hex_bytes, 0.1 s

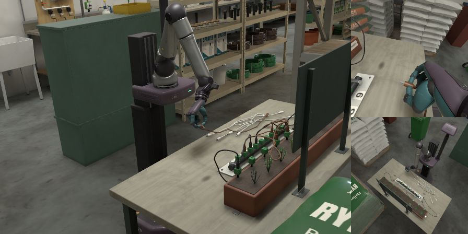R 82 704 1568, 24 91 -35, -82 0 -57, 0, tips 17 36 106, 19 57 108, 7 45 63, -10 43 56, -22 42 51. Base. Camera 845, -2 38 93, 100 6 0

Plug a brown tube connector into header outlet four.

81C84B80E7F7809804FFD800800800800800800800800800800800800800800800800800800
